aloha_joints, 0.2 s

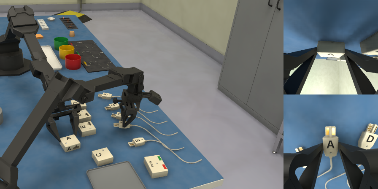R joints 37 48 51 4 87 45, 483 -133 39, -11 0 -99, 15 99 -2, 29. L joints 72 45 72 6 16 -7, 268 -169 26, 21 -71 -68, 96 28 0, 54. Camera 172 -1126 751, 30 82 -49, 95 -29 10
[1.248, 0.783, 1.254, 0.100, 0.279, -0.127, 0.82, 0.647, 0.831, 0.888, 0.068, 1.512, 0.786, 0.44]

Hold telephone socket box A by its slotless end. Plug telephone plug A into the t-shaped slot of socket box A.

[1.248, 0.783, 1.254, 0.100, 0.279, -0.126, 0.66, 0.636, 0.626, 1.196, 0.081, 1.390, 0.989, 0.29]
